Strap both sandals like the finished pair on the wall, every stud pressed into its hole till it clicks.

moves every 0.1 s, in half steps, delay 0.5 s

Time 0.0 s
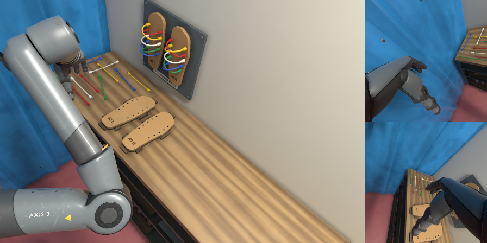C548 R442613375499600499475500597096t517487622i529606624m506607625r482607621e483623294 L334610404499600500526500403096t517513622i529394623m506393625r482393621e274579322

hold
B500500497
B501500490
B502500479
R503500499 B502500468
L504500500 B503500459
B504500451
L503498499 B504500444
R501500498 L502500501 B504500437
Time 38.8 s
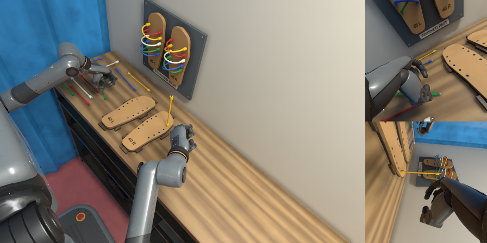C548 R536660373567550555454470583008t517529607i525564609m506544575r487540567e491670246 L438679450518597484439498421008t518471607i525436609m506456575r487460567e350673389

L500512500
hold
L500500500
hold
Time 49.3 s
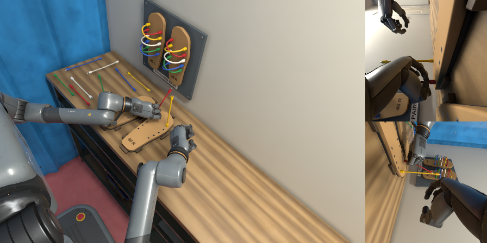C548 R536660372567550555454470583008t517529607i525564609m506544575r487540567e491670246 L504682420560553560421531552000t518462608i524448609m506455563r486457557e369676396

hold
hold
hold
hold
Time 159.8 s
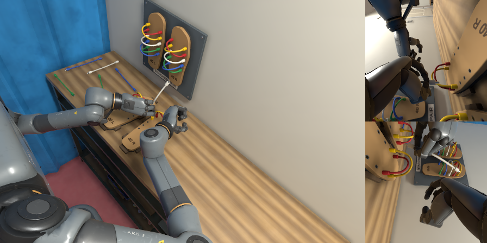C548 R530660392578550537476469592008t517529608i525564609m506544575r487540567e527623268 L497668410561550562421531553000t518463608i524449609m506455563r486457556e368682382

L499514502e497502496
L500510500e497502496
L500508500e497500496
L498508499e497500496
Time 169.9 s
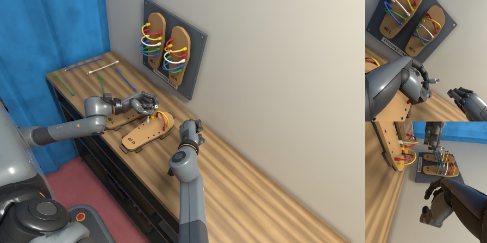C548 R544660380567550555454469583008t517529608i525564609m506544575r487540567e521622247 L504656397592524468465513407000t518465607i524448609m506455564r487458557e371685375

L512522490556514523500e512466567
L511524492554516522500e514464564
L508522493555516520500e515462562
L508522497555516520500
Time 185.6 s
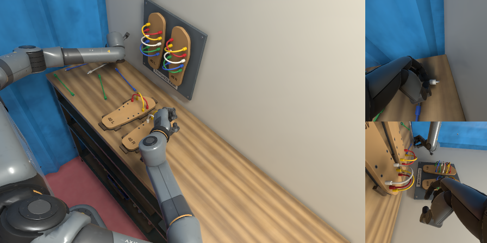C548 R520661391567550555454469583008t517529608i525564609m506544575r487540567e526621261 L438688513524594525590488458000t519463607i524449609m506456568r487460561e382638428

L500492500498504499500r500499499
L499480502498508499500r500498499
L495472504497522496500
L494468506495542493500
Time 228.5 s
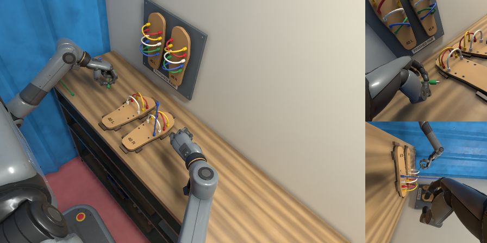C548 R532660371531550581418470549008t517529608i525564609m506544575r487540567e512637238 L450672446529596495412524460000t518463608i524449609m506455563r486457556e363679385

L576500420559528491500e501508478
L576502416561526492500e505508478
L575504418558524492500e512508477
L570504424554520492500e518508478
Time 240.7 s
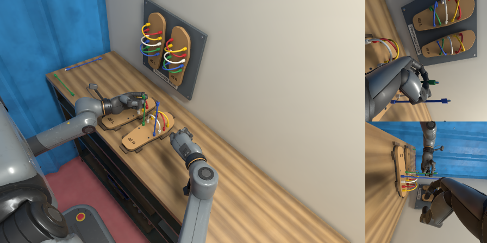C548 R532660370531550581418470549008t517529608i525564609m506544575r487540567e512637238 L492650404594475477469463412000t518464607i524450608m506456569r487460561e368685349

L501500489514500507500r500499499e490500515
L502500479527502512500e481498528
L503502472533502515500r500499499e480498533
L505504469536502517500
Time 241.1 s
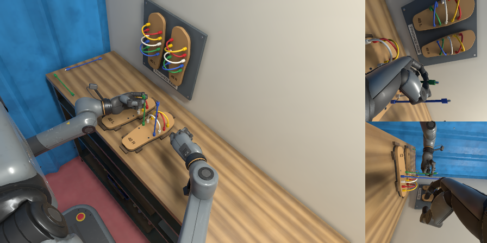C548 R532660370531550581418470549008t517529608i525564609m506544575r487540567e512637238 L492650404594475477469463412000t518464607i524450608m506456565r487459558e368685349

L506506467540504519500
L507508465542504520500
L507510465545504522500
L507512465547506523500e490496540
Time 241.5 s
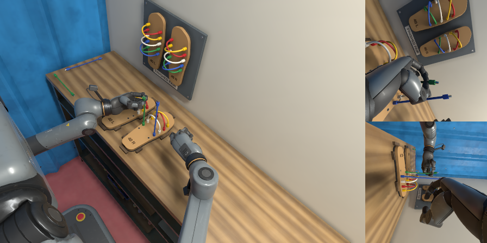C548 R532660370531550581418470549008t517529608i525564609m506544575r487540567e512637238 L493651401595484473470474408000t518464607i524450608m506455563r487458557e365685354

L506514467549508523500e490494549
L508516468551508523500e493494551
L507520470551508523500e497492553
L507522474552508525500e500490559
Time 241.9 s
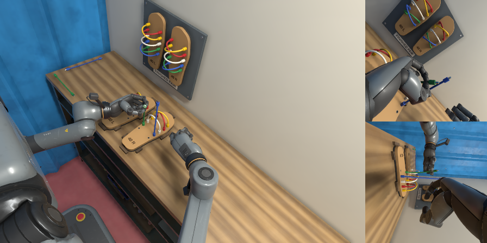C548 R532660370531550581418470549008t517529608i525564609m506544575r487540567e512637238 L494653393595508470470499404000t518464607i524450608m506455563r486457556e363685358

L507522479552510525500e507488565
L508522481555512524500e510484566
L507524486555512524500e514482568
L506524489555512524500e516478567
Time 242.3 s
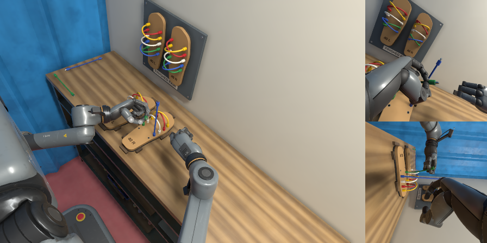C548 R532660371531550581418470549008t517529608i525564609m506544575r487540567e512637238 L496658386590535474464529411000t518463607i524450608m506455563r486457556e362683369

L506522494555512524500e519474567
L506520497552514525500
L506520501552514525500
L507520504553514524500
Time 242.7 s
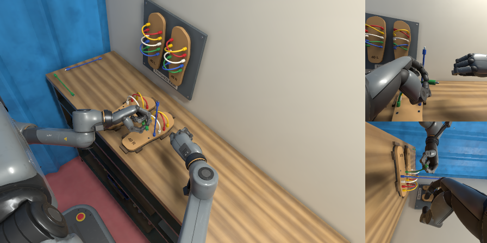C548 R532660370531550581418470549008t517529608i525564609m506544575r487540567e512637238 L497664382580559488450554432000t518463607i524450608m506455563r486457556e364680383

L508518506551514523500
L506516510549516523500e528464553
L507514513547516523500e527462552
L507512513546516520500e525464543
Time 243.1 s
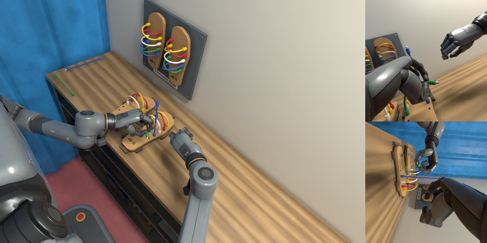C548 R532660370531550581418470549008t517529608i525564609m506544575r487540567e512637238 L498669381567574510434565463000t518463607i524450608m506455563r486457556e369675397

L507510513544514519500e523466537
L506508514543514518500e522466535
L506506514538514518500e520468531
L504506514535514516500e517468527
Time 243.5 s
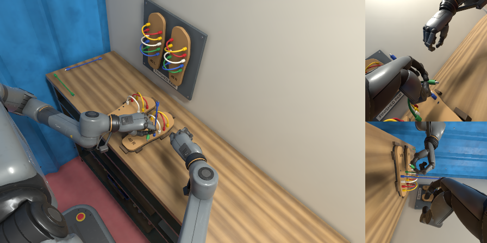C548 R532660370531550581419470549008t517529608i525564609m506544575r487540567e512637238 L499673384556576533420560496000t518463607i524450608m506455563r486457556e374667408

L505504512533514515500
L503502511529512513500
L502500505517506507500
L501500503
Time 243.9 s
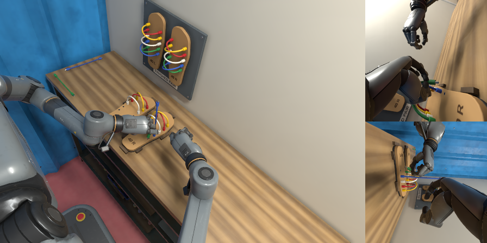C548 R532660370531550581418470549008t517529608i525564609m506544575r487540567e512637238 L500676388550569552414545523000t518463607i524450608m506455563r486457556e379660415

hold
hold
hold
hold
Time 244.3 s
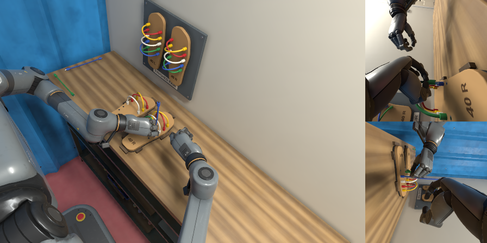C548 R532660370531550581418470549008t517529608i525564609m506544575r487540567e512637238 L501676391549560563413529539000t518463607i524450608m506455563r486457556e382655419

hold
L501502498506500497500
L504506497511500492500
L505512496512500490500
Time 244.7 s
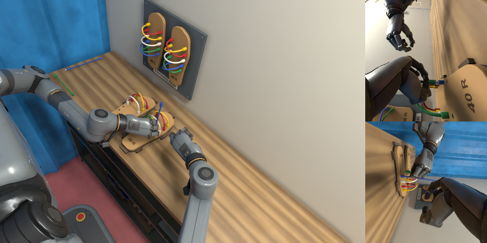C548 R532660370531550581418470549008t517529608i525564609m506544575r487540567e512637238 L501676391549560564413529540000t518463607i524450608m506455563r486457556e382655419

L505514496512500490500
L502514496508500493500
L501512498
L500512500
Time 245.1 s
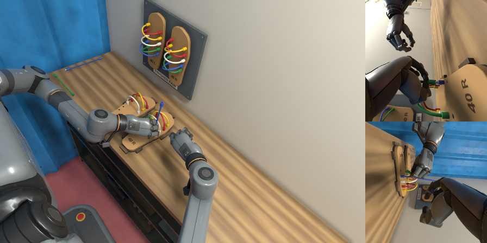C548 R532660370531550581418470549008t517529608i525564609m506544575r487540567e512637238 L502676391550557565413529540000t518463607i524450608m506455563r486457556e382656418

L500512500
L500510500
L500508500
L500508500t504474483i498523480
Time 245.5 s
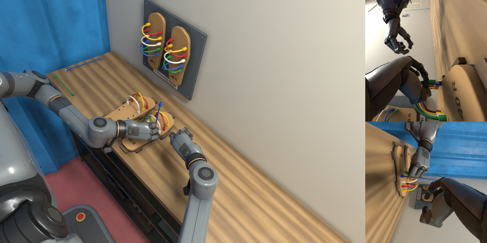C548 R532660370531550581418470549008t517529608i525564609m506544575r487540567e512637238 L503679390553549569415531543000t518463607i524450608m506455563r486457556e382659416

L497508501
L493506501498500504500t504473482i498524479
L489506499495500504500
L486508497495500504500
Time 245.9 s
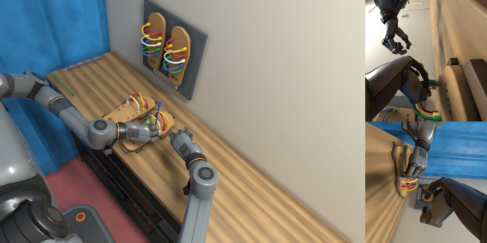C548 R532660370531550581418470549008t517529608i525564609m506544575r487540567e512637238 L503681390553549569415531543000t518463607i524450608m506455563r486457556e382660415

L485510499495500504500
L489510499
Li498525478
hold
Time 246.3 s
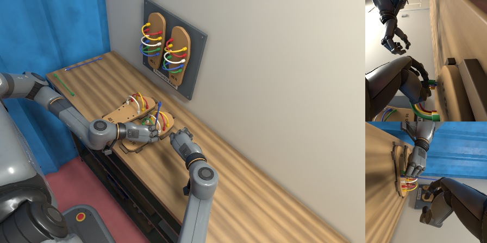C548 R532660370531550581418470549008t517529608i525564609m506544575r487540567e512637238 L502681390552551568415531542000t518463607i524450608m506455563r486457556e381660416

hold
hold
hold
L494516503
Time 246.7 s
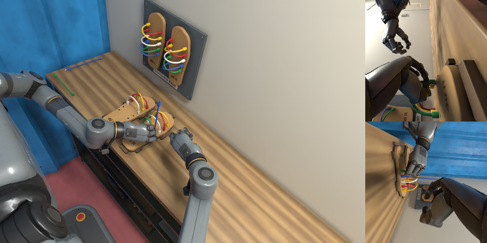C548 R532660370531550581418470549008t517529608i525564609m506544575r487540567e512637238 L500681390552553567414531542000t518463607i524449608m506455563r486457556e380659416

L492520503
L492522503
L495524502
hold
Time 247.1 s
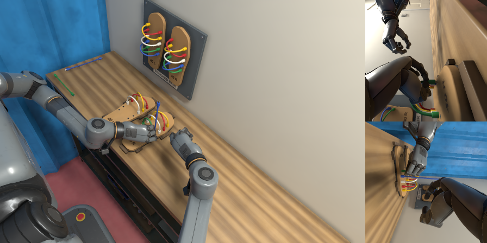C548 R532660370531550581418470549008t517529608i525564609m506544575r487540567e512637238 L500681390552553567414531542000t518463607i524449608m506455563r486457556e380659416

hold
hold
hold
R496496503497504510500t500497500i500503500 L496508503
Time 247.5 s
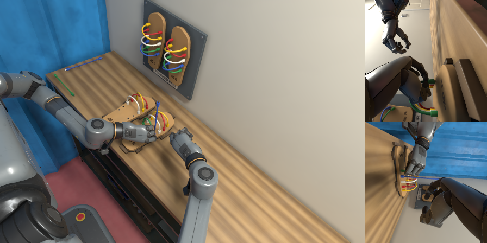C548 R532660370531550581418470549008t517529608i525564609m506544575r487540567e512637238 L499682390552553567415531542000t518463607i524449608m506455563r486457556e379660416

R493490505495510522500t500496500i500505500 L496502503t503481488i499517486m500501502r500501503e501492507
R487482507494518537500t500496500 L496500503t500496497i500501496m500500506r500501505
R481476506493522553500i500502500 L497502501499500502500t499507500i501489500m500501510r500503507
R478476507492526562500 Lt499509501i501487501m500500509r500502507
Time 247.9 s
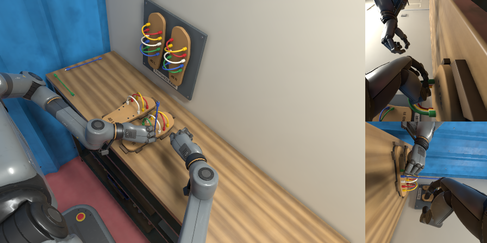C548 R532660370531550581418470549008t517529608i525564609m506544575r487540567e512637238 L500683390552553567414531542000t518462607i524449608m506455563r486457556e379660415

R477478508493526564500 L496500498t499511502i501487502r500500506
R479478509495526565500 L496498495t500505501r500499503
R480480508495526565500 L492496489t500501500i500499500m500500502
R480482508499526565500 L483490477i500502500
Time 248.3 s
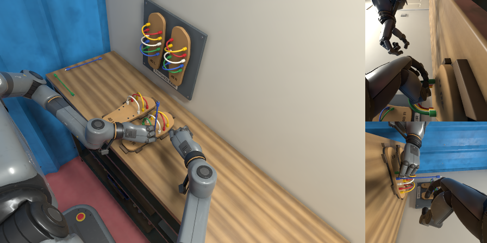C548 R530658371526559576432455558014t517525608i526568609m506544575r487540567e513633237 L500683390551554567414530541000t518462606i524448607m506456567r487459560e379659416

R479484509501526566500 L473478470500502500500t500499500m500501500
R479488509503524567500 L475456482498510499500m500500499
R479488509504522565500 L483436507496516500500
R478492511506522566500 L493418539492522498500e460416549
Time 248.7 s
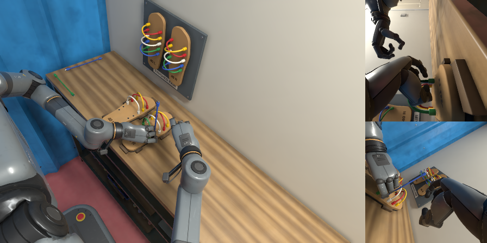C548 R524653373507572569473435571015t517525608i526568609m506544575r487540567e514628236 L498683389551554567414530541011t517472607i526434609m506456575r487460566e379659416

R480492512508524565500 L498408564492526498500e447386553
R480494512510522566500 L495408579492530498500e434374540
R478496511513520566500 L486416586493532496500e424378519
R480498512513520566500 L471434593497530496500e417408495
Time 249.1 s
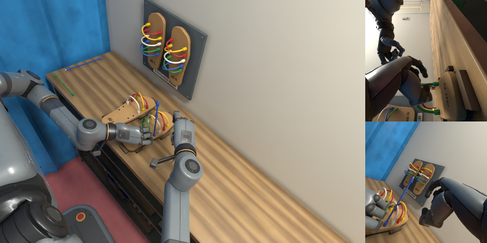C548 R519650374483569570522433571015t517525608i526568609m506544575r487540567e512634236 L494676385555555564416531546009t517471607i526436609m506456575r487459566e374655419

R479498514515520567500 L458458597500528496500e419446478
R479500514517518566500 L444490597505526496500e426494465
R479502514518518564500 L434522594508522497500e435524461
R480504517521518563500 L433542584509514496500e444532461
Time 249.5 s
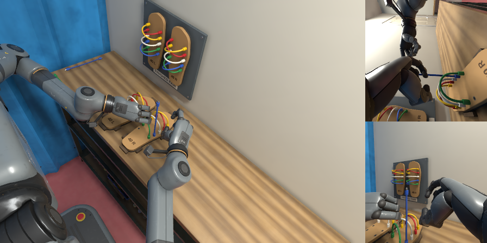C548 R514648377464550579564452560015t517525608i526568609m506544575r487540567e504650237 L493657399567557548428534560008t517471607i526436609m506456575r487459566e360628427

R480504517523516564500 L435552572510508494500
R481506519524514562500 L449548550509506496500
R482506522522512557500e390540559 L466538530505502498500
R483504527516510542500e416524555 L485522515
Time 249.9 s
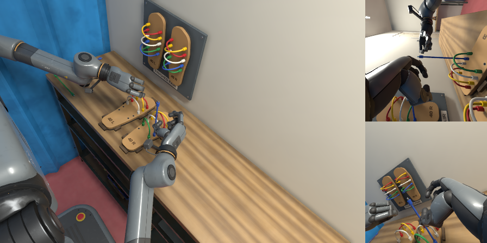C548 R509646380458520588588485545015t517525608i526568609m506544575r487540567e487671244 L483650419576555534442534574008t517471607i525436609m506456575r487459566e344623421

R486504531511506526500e447514549 L497510505502500501500
R490502528507502513500e478508533
R493500521e500502518
R497498510e505500507
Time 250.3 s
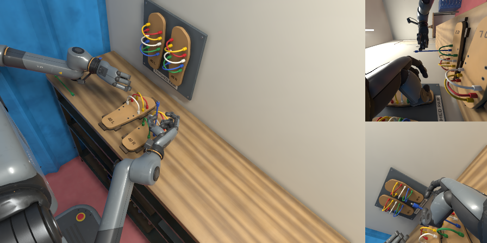C548 R505646385467485593591522535015t517525608i526568609m506544575r487540567e462684257 L470658432581550531449531580008t517471607i525436609m506456575r487459566e337629415

R499500502500500500500e502500501
hold
hold
R502500505498500499500t500505500i499495500
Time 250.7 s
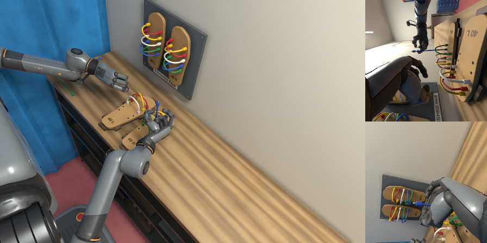C548 R503646391474473593587536534015t517525608i526568609m506544575r487540567e456686265 L469661433581550532449531581008t517471607i525436609m506456575r487459566e337629415

R502502510497500501500e515500506
R500502509i499495500e517500502
R499500506t500502500i499495500e511500501
Ri499495500e506498501
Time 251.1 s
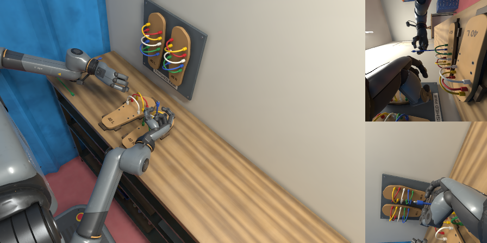C548 R502646392474473593587536534015t517525608i526568609m506544575r487540567e456686265 L469661433581550532449531581008t517471607i525436609m506456575r487459566e337629415

Rt500501500i500495500
Rt500502500i500495500
Rt500503500i500495500
Rt500504500i500495500
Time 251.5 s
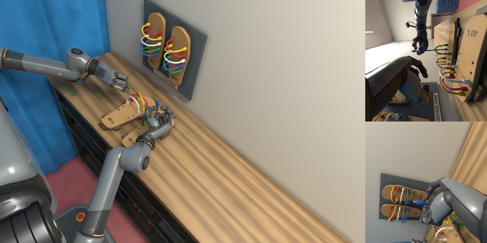C548 R503647393474474593587536534007t517529608i525562609m506544575r487540567e459686266 L469661433580550532449531581008t517471607i525436609m506456575r487459566e337629415

Rt500504500i500495500
Rt500504500i500495500
Rt500505500i500495499
Rt500506499i500495498
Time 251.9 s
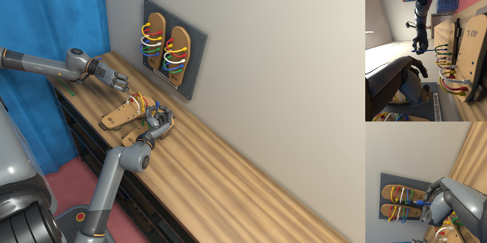C548 R502647394474474593587536534001t517531608i525556609m506544575r487540567e459686266 L469661433580550532449531581008t517471607i525436609m506456575r487459566e337629415

Rt501506497i500494496
Rt503518489i499483487m500500497r500500497
Rt505527481i498476478
Rt505530479i498474475m500500497r500500497
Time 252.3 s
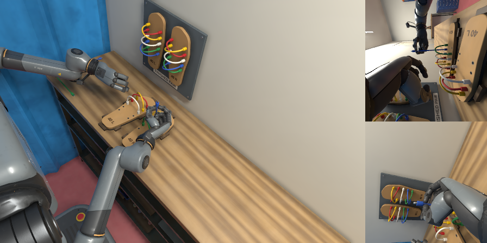C548 R502647394474474593587536534000t517534609i524552610m506544575r487540567e459686266 L469661433581550532449531581008t517471607i525436609m506456575r487459566e337629415

Rt504526483i498477480m500500497r500500497
Rt503522487i499480484m500500497r500500497
Rt502518490i499483488m500500497r500500497
Rt501514492i499486490m500500497r500500497
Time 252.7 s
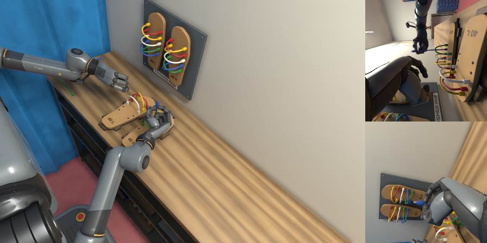C548 R502647394474474593587536534000t518535608i524551609m506544573r487540565e459686266 L469661433581550532449531581008t517471607i525436609m506456575r487459566e337629415

Rm500500497
Rm500500497r500501497
Rm500500497
R497500501499500497500m500500497
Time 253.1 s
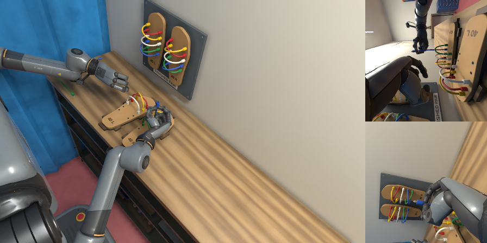C548 R502647394474474593587536534000t518536608i524551609m506544569r487540561e459686266 L469661433581550532449531581008t517471607i525436609m506456575r487459566e337629415

R487500502494500486500m500501498r500501499e512498495
R475500505487500473500e518498491
R468502506484500467500r500501499e520498492
R464504508484498462500e519498494
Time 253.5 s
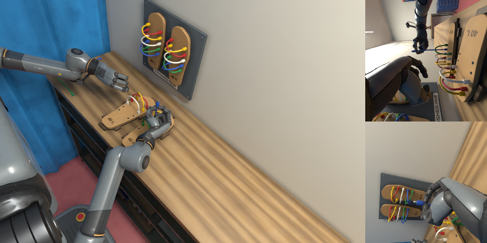C548 R502647394474474593587536534000t518535608i524551609m506544565r487541558e459686266 L469661433580550532449531581008t517471607i525436609m506456575r487459566e337629415

R464506508483496459500e522496493
R462508507481496458500e529494493
R462512507479496455500
R462516507478496452500
